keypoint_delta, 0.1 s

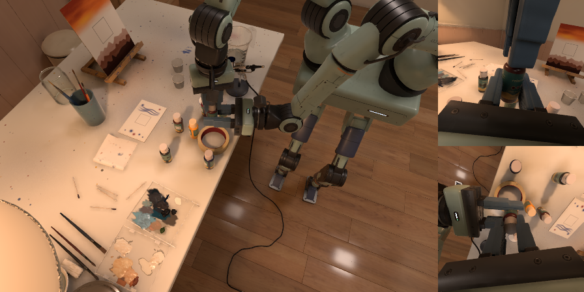R -18 532 441, -2 100 1, -98 -1 -22, 22. L -29 582 442, -100 0 4, 4 0 100, 30. Camera 713, 0 86 51, 100 0 0

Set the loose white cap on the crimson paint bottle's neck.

R500502500515499483484499517 L500500500500500495500499506
